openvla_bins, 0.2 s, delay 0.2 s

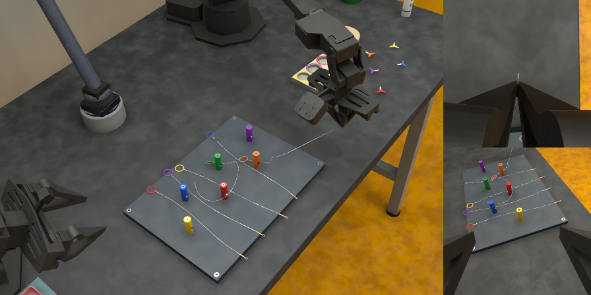R -203 105 785, 68 1 73, 57 61 -55, 66. L 252 -51 1077, 17 62 77, 64 52 -56, 1. Camera 819, -7 -69 -72

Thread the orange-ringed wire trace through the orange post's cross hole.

128 128 128 128 128 128 255 128 128 128 128 128 128 0
